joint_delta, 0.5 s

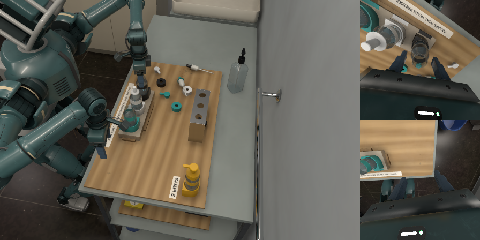R joints 129 62 -105 116 -66 100 43, 370 -271 205, 0 0 -100, 17 -99 0, 70. L joints 119 38 -104 115 -68 84 -92, 382 122 146, 1 0 -100, -26 97 0, 64. Torso joints 261. Base. Camera 681 -761 1004, -9 63 -78, 98 18 3

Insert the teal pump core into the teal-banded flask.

R500500500501500499501500 L531621514469535492562466 B500500500
